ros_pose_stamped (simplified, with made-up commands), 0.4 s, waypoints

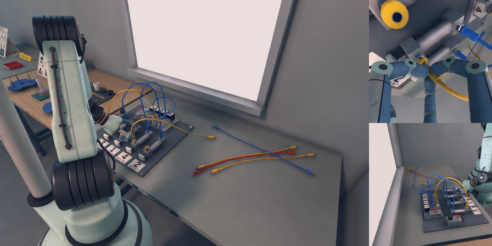R 315 236 78, 44 -54 -72, 46 -55 70, 9, tips 0 -12 128, 12 3 131, -12 6 131. Base. Camera -120 -369 693, 65 46 -60, 57 -82 -1
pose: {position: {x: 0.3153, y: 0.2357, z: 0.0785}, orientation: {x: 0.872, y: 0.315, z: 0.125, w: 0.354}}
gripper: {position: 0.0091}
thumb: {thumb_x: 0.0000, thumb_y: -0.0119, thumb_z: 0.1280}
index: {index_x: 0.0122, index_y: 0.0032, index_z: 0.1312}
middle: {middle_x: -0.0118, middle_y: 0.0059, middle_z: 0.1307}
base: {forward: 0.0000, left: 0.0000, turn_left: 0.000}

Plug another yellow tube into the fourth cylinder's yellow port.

pose: {position: {x: 0.3158, y: 0.2375, z: 0.0767}, orientation: {x: 0.872, y: 0.314, z: 0.125, w: 0.354}}
gripper: {position: 0.0000}
thumb: {thumb_x: 0.0000, thumb_y: -0.0119, thumb_z: 0.1285}
index: {index_x: -0.0029, index_y: 0.0011, index_z: 0.1222}
middle: {middle_x: 0.0012, middle_y: 0.0006, middle_z: 0.1219}
base: {forward: 0.0000, left: 0.0001, turn_left: 0.000}
